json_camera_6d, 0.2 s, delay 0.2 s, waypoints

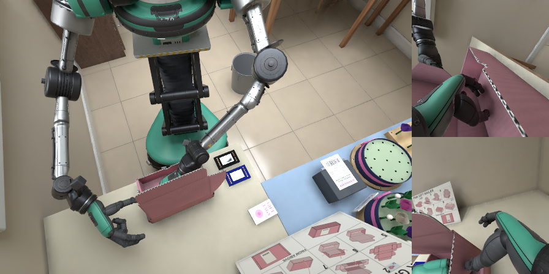R -198 242 660, 82 10 56, 19 88 -43, 89, tips 17 -8 123, 24 96 125, 6 96 126, -10 40 66, -21 39 60. L -115 223 807, 7 83 55, 96 -21 19, 39, tips 15 -20 124, 24 -74 125, 6 -74 126, -10 -40 67, -21 -39 59. Base. Camera 1605, 1 -43 -90
{"right": {"position": [-0.198, 0.242, 0.660], "rotation": [0.534, -0.458, -0.711, 0.188, 0.884, -0.429], "gripper": 0.089, "thumb": [0.017, -0.008, 0.123], "index": [0.024, 0.096, 0.125], "middle": [0.006, 0.096, 0.126], "ring": [-0.010, 0.040, 0.066], "little": [-0.021, 0.039, 0.060]}, "left": {"position": [-0.115, 0.223, 0.807], "rotation": [-0.278, -0.518, 0.809, 0.958, -0.211, 0.194], "gripper": 0.039, "thumb": [0.015, -0.020, 0.124], "index": [0.024, -0.074, 0.125], "middle": [0.006, -0.074, 0.126], "ring": [-0.010, -0.040, 0.067], "little": [-0.021, -0.039, 0.059]}, "base": [0.000, 0.000, 0.000]}

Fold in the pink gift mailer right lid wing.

{"right": {"position": [-0.158, 0.238, 0.664], "rotation": [0.522, -0.501, -0.690, 0.275, 0.865, -0.420], "gripper": 0.083, "thumb": [0.015, -0.002, 0.124], "index": [0.024, 0.096, 0.125], "middle": [0.006, 0.096, 0.125], "ring": [-0.010, 0.040, 0.065], "little": [-0.021, 0.039, 0.060]}, "left": {"position": [-0.114, 0.227, 0.817], "rotation": [-0.282, -0.526, 0.803, 0.956, -0.226, 0.188], "gripper": 0.048, "thumb": [0.016, -0.017, 0.125], "index": [0.027, -0.086, 0.126], "middle": [0.006, -0.074, 0.126], "ring": [-0.010, -0.040, 0.066], "little": [-0.021, -0.039, 0.059]}, "base": [0.000, 0.000, 0.000]}
